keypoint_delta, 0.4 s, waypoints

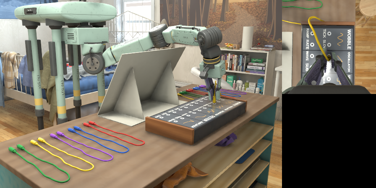R 302 281 1101, 20 95 24, 76 0 -65, 11. Base. Camera 368, 0 24 97, 100 0 0

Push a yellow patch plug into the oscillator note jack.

R501513499502500499495500505 B500500500
